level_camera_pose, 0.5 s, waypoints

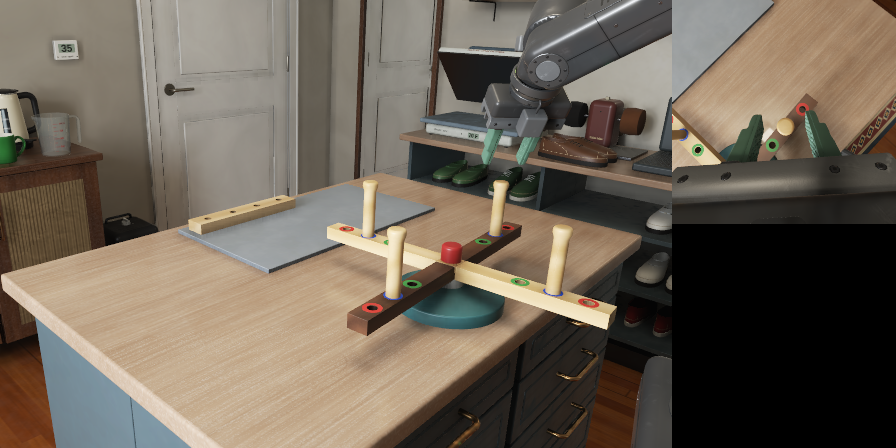R 269 198 904, -6 85 52, 100 1 10, 46. Base. Camera 397, 1 33 94, 100 -3 0
R567550476494585552600501510046 B500500500

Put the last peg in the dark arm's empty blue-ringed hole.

R568536467495585552600500510046
